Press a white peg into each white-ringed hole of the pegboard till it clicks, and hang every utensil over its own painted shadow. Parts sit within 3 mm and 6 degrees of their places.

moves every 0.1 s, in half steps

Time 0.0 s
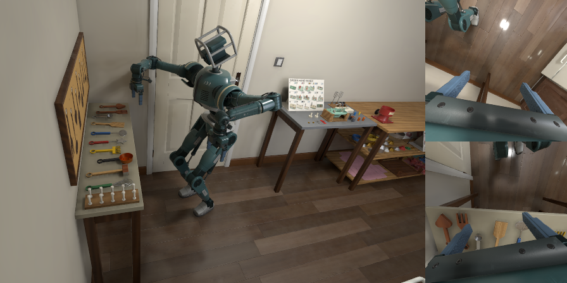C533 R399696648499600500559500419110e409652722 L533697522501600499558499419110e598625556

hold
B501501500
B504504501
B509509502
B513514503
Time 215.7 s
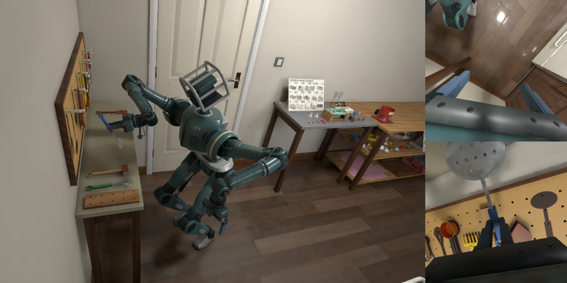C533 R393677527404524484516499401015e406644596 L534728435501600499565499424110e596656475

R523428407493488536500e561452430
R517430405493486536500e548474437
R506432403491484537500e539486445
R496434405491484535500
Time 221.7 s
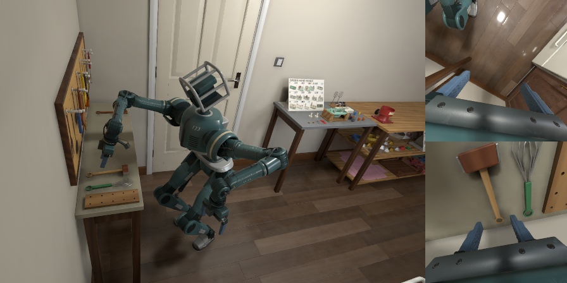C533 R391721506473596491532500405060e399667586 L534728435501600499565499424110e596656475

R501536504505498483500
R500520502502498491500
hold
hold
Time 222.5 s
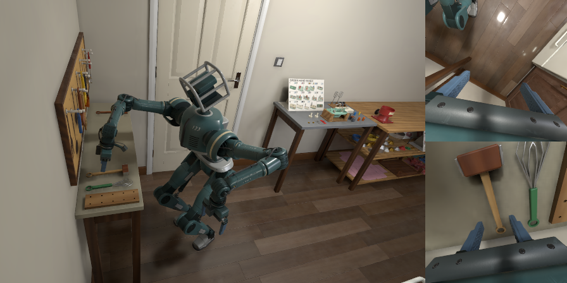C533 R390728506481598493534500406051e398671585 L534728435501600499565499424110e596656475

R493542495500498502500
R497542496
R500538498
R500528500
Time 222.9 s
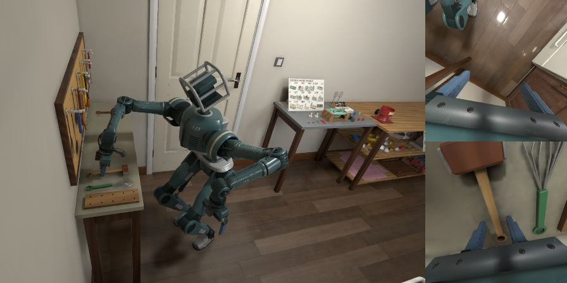C533 R389736506480598493534500406044e398675584 L534728435501600499565499424110e596656475

R500520500
R500512500
hold
hold
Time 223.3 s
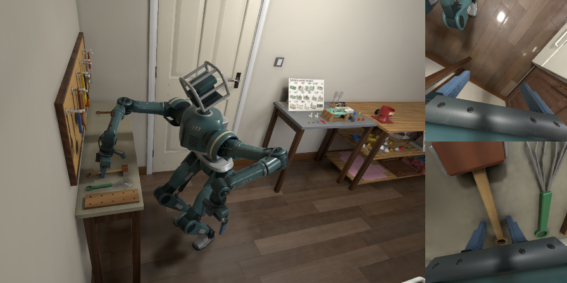C533 R389738506480598492534500406044e398676584 L534728435501600499565499424110e596656475

R500502500502500500460
R500498500502500500460
R498498502502500500460
R498498502
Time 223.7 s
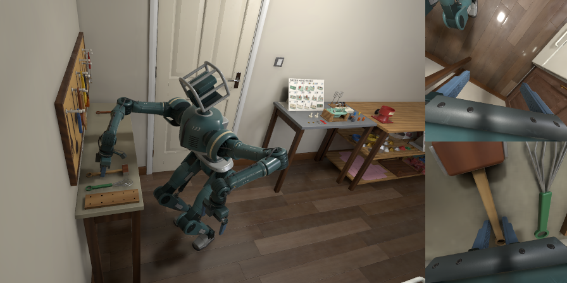C533 R389738506480598493535500406022e398676584 L534728435501600499565499424110e596656475

hold
hold
hold
hold
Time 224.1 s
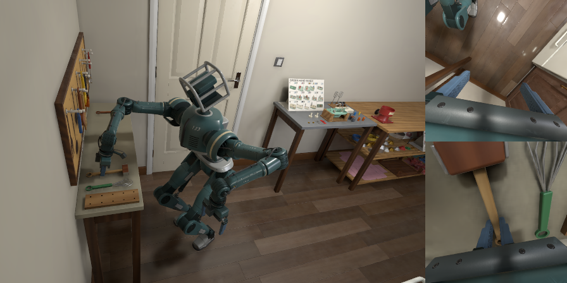C533 R389738506480598493534501406015e398676584 L534728435501600499565499424110e596656475

R500484500
R500468500
R499450506498500502500
R499442516499500504500
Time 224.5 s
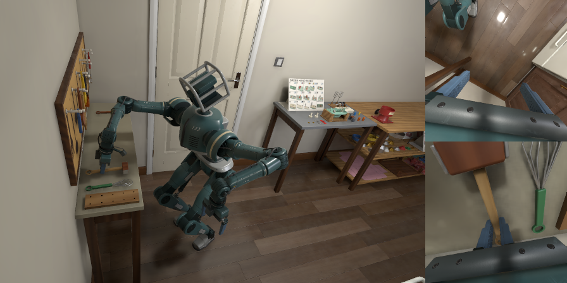C533 R389732506480598493535500406015e398673585 L534728435501600499565499424110e596656475

R497434544496500511500e492458551
R495432573494500518500e487454583
R490436598491498524500e486462609
R489442611491498526500e491474622
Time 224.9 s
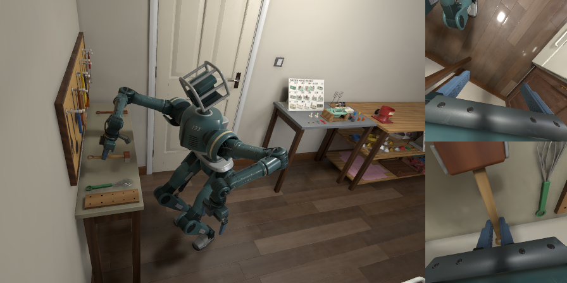C533 R389720517470595489535500406015e396665601 L534728435501600499565499424110e596656475

R484448618492498528500e499484629
R482448618490498529500e508494633
R478448619490498529500e518508635
R476448618490500531500e526522635
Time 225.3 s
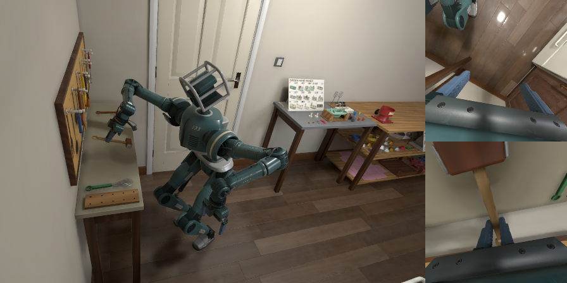C533 R385707544449584480537500407015e397663629 L534728435501600499565499424110e596656475

R471444614490500531500e536534633
R467440613488500531500e548548631
R462438610488500529500e559558623
R460436609488500531500
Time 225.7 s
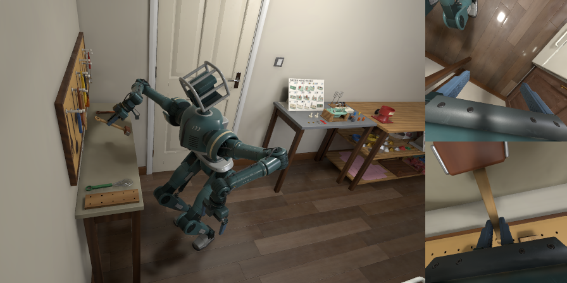C533 R378695568432568473537500407015e407673656 L534728435501600499565499424110e596656475

R457432605488500531500
R455430606488502531500
R453430606488502531500
R454430604488502531500
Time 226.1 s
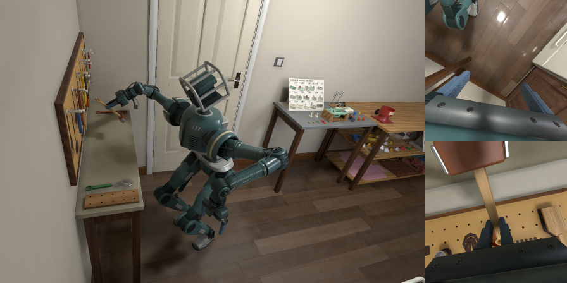C533 R369681590419549468537501407015e422690673 L534728435501600499565499424110e596656475

R454428604486502532500e567574535
R454430604486502532500e560568524
R455430608487502533500e554566515
R457432607489502533500e545554509
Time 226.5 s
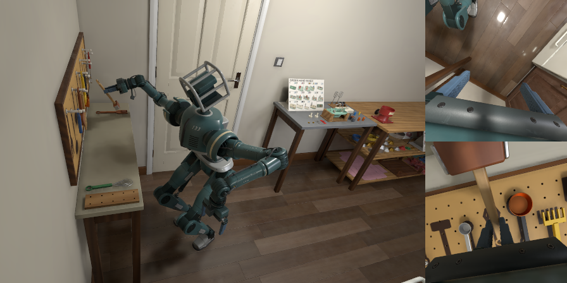C533 R360666612410525465536500407015e435704679 L534728435501600499565499424110e596656475

R460432609489502533500e535546503
R460436609489502533500e526538499
R458436609487502533500e515530495
R456438609487504533500e503520493
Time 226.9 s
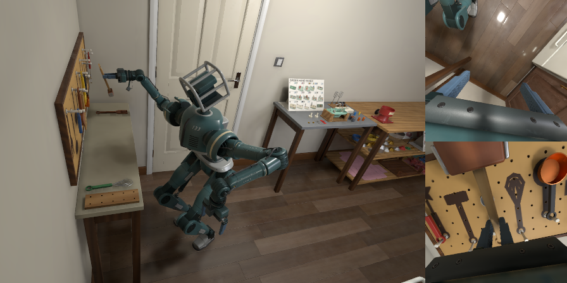C533 R351653635406500465535501406015e441712679 L534728435501600499565499424110e596656475

R450440604486504532500e492508493
R446444595488504529500e482498494
R441454572491502524500e474486493
R442470545495502515500e470478494
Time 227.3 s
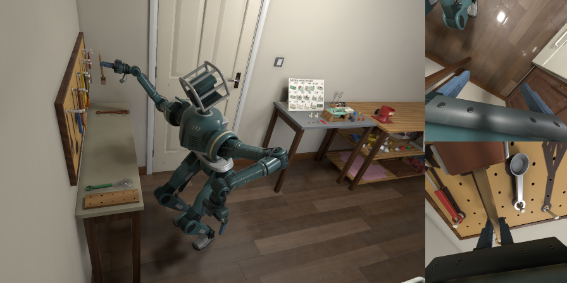C533 R340642655408478468533500406015e438712677 L534728435501600499565499424110e596656475

R450484515498502509500
R460494496
R478498492
R492500493
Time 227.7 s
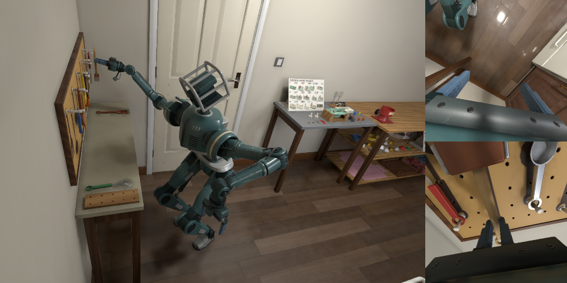C533 R331639657408474469532500405015e434708677 L534728435501600499565499424110e596656475

hold
R500500498
R498500500
R489504498500500502500
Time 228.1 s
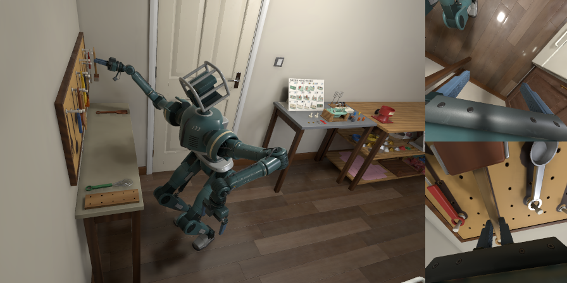C533 R331640657408474469532500405015e433708677 L534728435501600499565499424110e596656475

R479506496499500504500
R472506494
R474502491500500502500
R476500491
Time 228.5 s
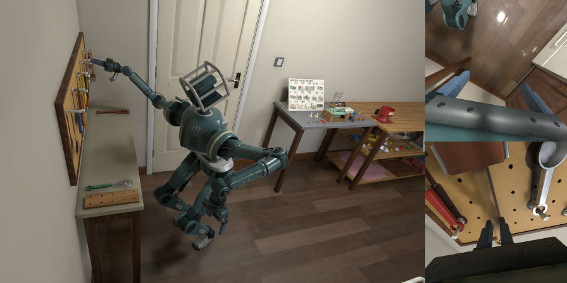C533 R326641656409472469532501405015e432706676 L534728435501600499565499424110e596656475

R476502493
R478504492
R482506494
R489504496
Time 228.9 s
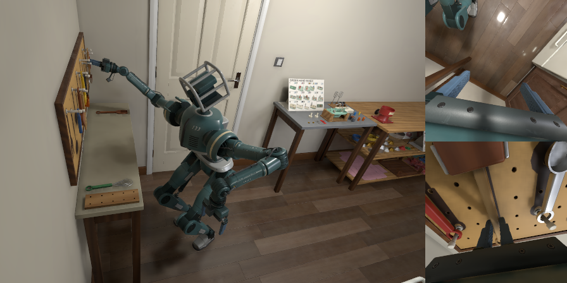C533 R322641654409472469532501405015e430704676 L534728435501600499565499424110e596656475

R495504497
hold
hold
R500500500
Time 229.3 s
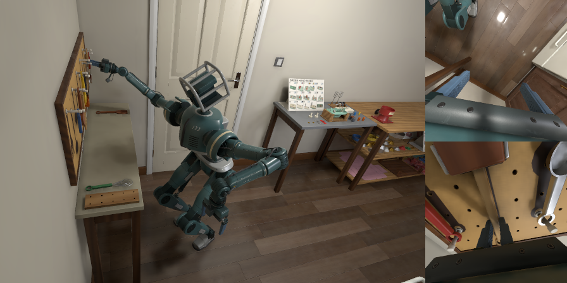C533 R321642654409472469532501405015e430704676 L534728435501600499565499424110e596656475

hold
R500500500500500500523
hold
hold
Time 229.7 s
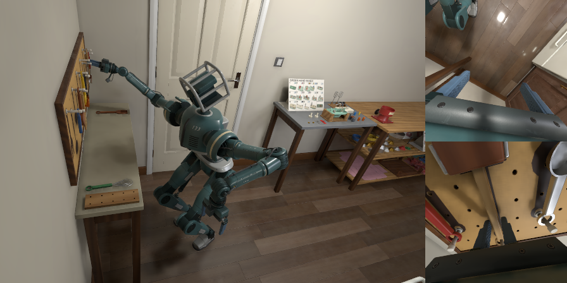C533 R321642654409472469532501405028e430704676 L534728435501600499565499424110e596656475

hold
hold
hold
hold
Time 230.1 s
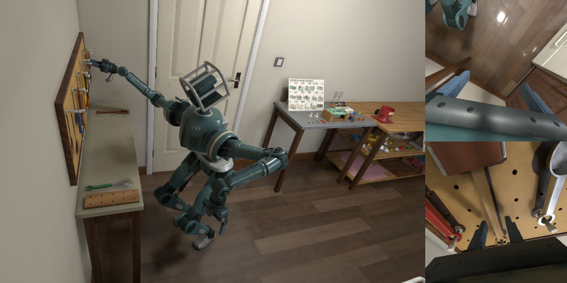C533 R321642654409472469532501405038e430704676 L534728435501600499565499424110e596656475

hold
hold
hold
hold
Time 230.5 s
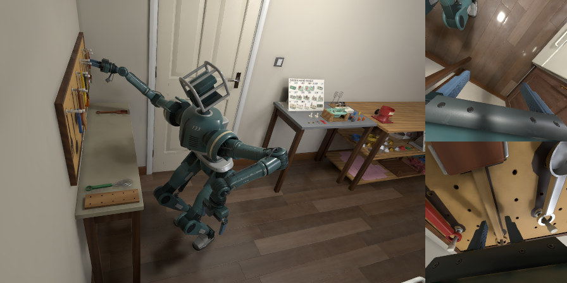C533 R321642654409472469532501405038e430704676 L534728435501600499565499424110e596656475

hold
hold
hold
hold
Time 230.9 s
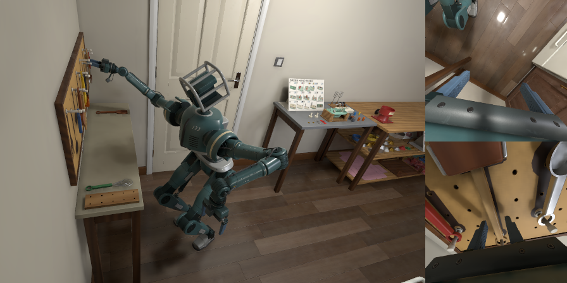C533 R321642654409472469532501405038e430704676 L534728435501600499565499424110e596656475

hold
hold
hold
hold
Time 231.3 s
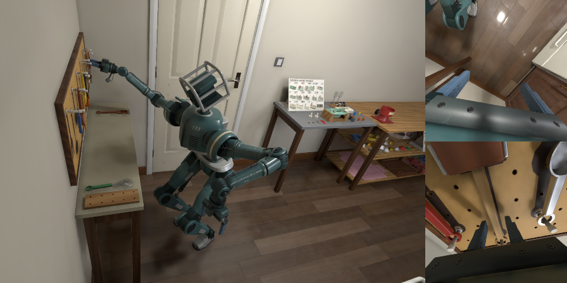C533 R321642654409472469532501405038e430704676 L534728435501600499565499424110e596656475

R513504505500500500522
R531510510e515526501
R546520517503500493500e525536503
R551530520505500485500
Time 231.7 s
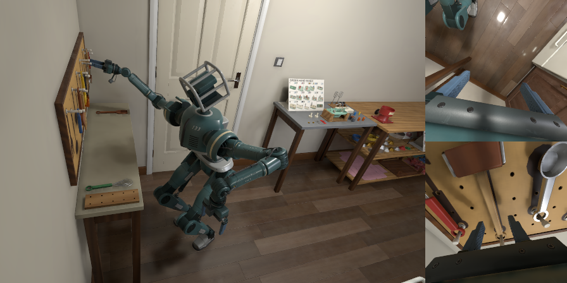C533 R325643655409473469532501405051e433708676 L534728435501600499565499424110e596656475

R545550519510500471500
R530568516514500460500
R513586512516500452500
R502596510518500449500e506484509
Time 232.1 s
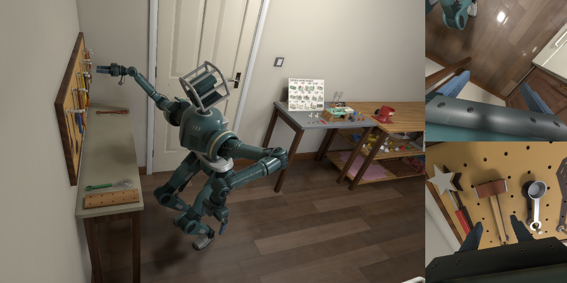C533 R333658659405502468532501405060e439709679 L534728435501600499565499424110e596656475

R498600509518500447500e497482505
R498600511518500447500
R504598511519500447500
R511600514519500447500
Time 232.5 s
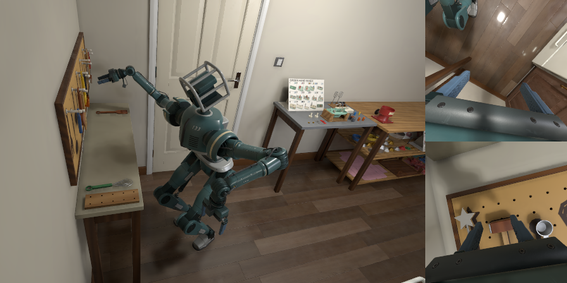C533 R333678661413540471532501405060e438705680 L534728435501600499565499424110e596656475

R517598515518498447500
R522596518518498447500e483478497
R527592521519500447500
R527590521519500447500
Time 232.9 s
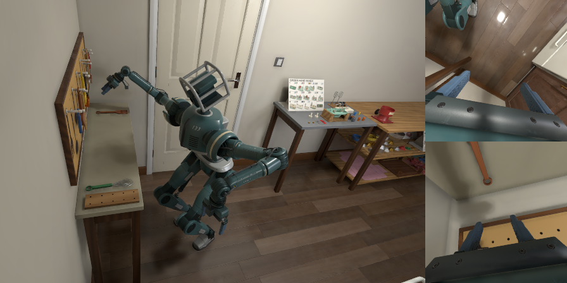C533 R338699665436573478534501406060e436699680 L534728435501600499565499424110e596656475

R527590521518500447500
R524588517518498447500
R519578512517498454500
R512566508515500462500
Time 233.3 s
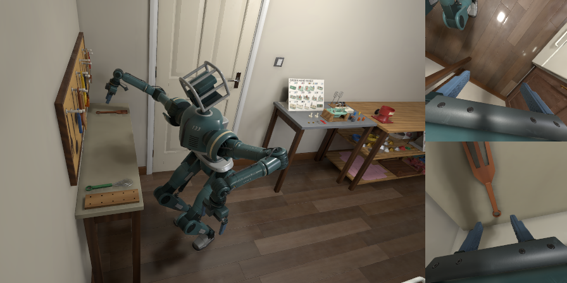C533 R343717668467594488535500406060e431693678 L534728435501600499565499424110e596656475

R507554505511500473500
R502542502506500482500
R500522500
hold
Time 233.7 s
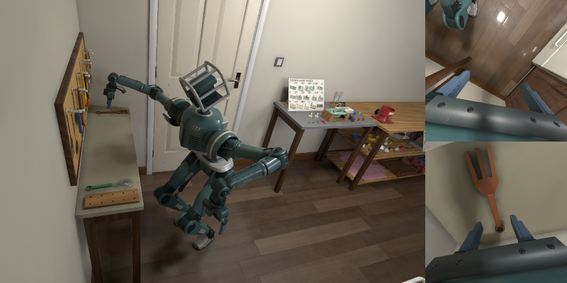C533 R343726669481598493535500406060e427690676 L534728435501600499565499424110e596656475

hold
R498510500500500500484
R496522501
R496534503500498500500
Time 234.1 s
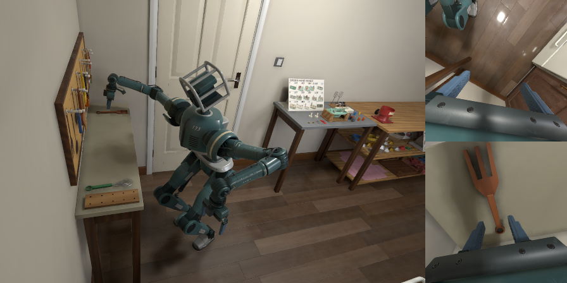C533 R343728669481598493535500406046e427690676 L534728435501600499565499424110e596656475

R496542503
R498544500e504512501
R498538500
R500528498
